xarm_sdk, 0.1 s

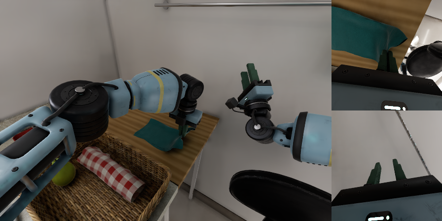R 698 -176 1213, 84 13 53, -52 -7 85, 33. L 612 23 974, 3 4 -100, -39 -92 -4, 4. Base. Head 10 35. Camera 169 15 1392, 81 14 -57, 17 -99 0
right.set_servo_cartesian([698.3, -175.6, 1213.3, 58.2, 0.3, 98.3])
right.set_gripper_position(254)
left.set_servo_cartesian([611.7, 22.9, 974.0, -177.5, -0.7, -23.2])
left.set_gripper_position(28)
base.move(0.0, 0.0, 0.0)
head.move(9.9, 35.0)

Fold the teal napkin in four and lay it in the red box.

right.set_servo_cartesian([698.3, -175.5, 1213.3, 58.2, 0.3, 98.3])
left.set_servo_cartesian([614.1, 26.4, 983.0, -177.5, -0.7, -23.2])
left.set_gripper_position(7)
head.move(9.8, 34.8)
